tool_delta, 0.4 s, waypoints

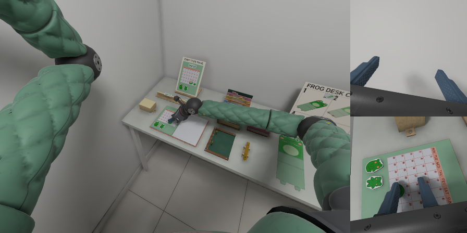R -21 722 647, -57 77 28, 45 1 89, 36. L -457 -250 240, -85 -32 42, 14 62 77, 110. Base. Head -12 47. Camera 749, 0 74 67, 100 0 0

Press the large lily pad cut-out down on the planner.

R512511482500499499500 L500501500 B500500500 E503499
